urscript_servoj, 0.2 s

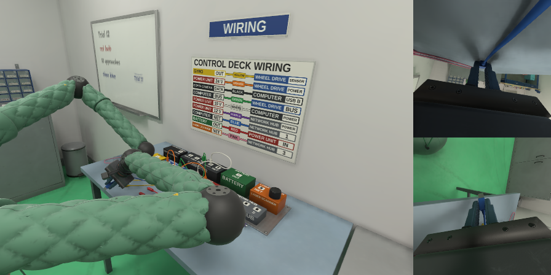R joints 91 31 -100 125 108 -43 52, 497 129 51, -32 61 -73, -39 62 69, 14. L joints 112 38 -133 114 99 -108 5, 616 325 17, -36 69 -63, -89 -46 0, 14. Torso joints 530. Base. Camera 299 -764 587, 60 73 -34, 78 -62 4
servoj([1.5906, 0.5484, -1.7442, 2.1833, 1.8909, -0.7574, 0.9001]) # right
rq_move(223) # right
servoj([1.9542, 0.6689, -2.3191, 1.9959, 1.7320, -1.8884, 0.0901]) # left
rq_move(223) # left
set_torso([0.530])
set_base([0.000, 0.000, 0.0000])

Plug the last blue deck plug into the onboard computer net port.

servoj([1.5896, 0.5617, -1.7339, 2.1816, 1.8944, -0.7696, 0.8614]) # right
rq_move(255) # right
servoj([1.9617, 0.6744, -2.3105, 1.9965, 1.7404, -1.8901, 0.0798]) # left
rq_move(255) # left
set_base([0.000, 0.000, 0.0001])
